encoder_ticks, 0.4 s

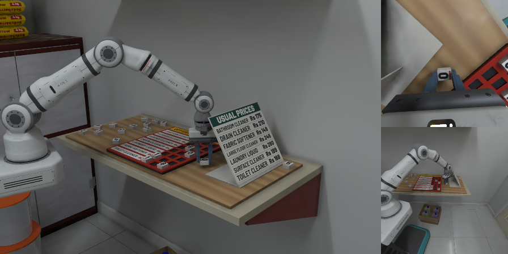R joints 29 52 74 0 54 88, 641 -316 907, 0 0 -100, -89 45 0, 33. Torso joints 526. Base. Camera -110 -1522 1501, 47 82 -31, 86 -50 -1
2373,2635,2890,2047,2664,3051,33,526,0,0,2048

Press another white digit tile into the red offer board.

2344,2535,3026,2042,2625,2819,24,526,0,0,2048
